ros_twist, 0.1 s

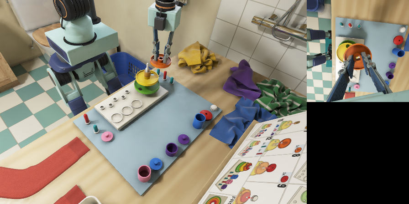R 431 124 219, 0 1 -100, 92 38 0, 24. Base. Camera 839 -351 634, -46 50 -74, 70 71 4

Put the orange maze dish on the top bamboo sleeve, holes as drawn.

twist: {linear: {x: -0.134, y: -0.083, z: 0.016}, angular: {x: -0.02, y: 0.01, z: -1.08}}
gripper: {position: 0.000}
cmd_vel: {linear: {x: 0.000, y: 0.000}, angular: {z: 0.00}}
